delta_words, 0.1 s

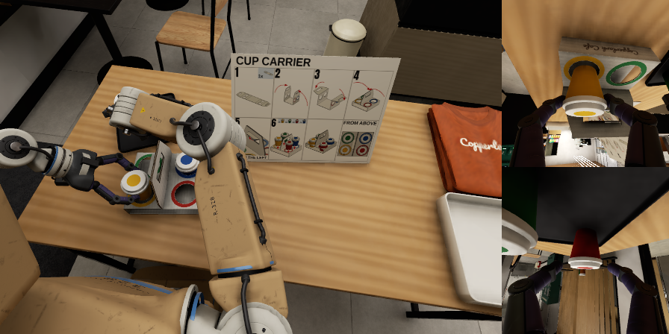R -353 594 544, -41 59 69, -86 0 -51, 70, tips 0 -44 146, 0 43 147. L -266 576 275, 61 79 11, -18 0 98, 55, tips 0 35 146, 0 -36 147. Base. Camera 678, 3 87 49, 100 -3 0

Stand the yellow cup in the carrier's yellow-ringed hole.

R left 11 down 16 away 19 tipaway 0 open 1t500499500i500501500 L left 1 down 18 tipaway 0 close 15t500493499i500511499 B500500500
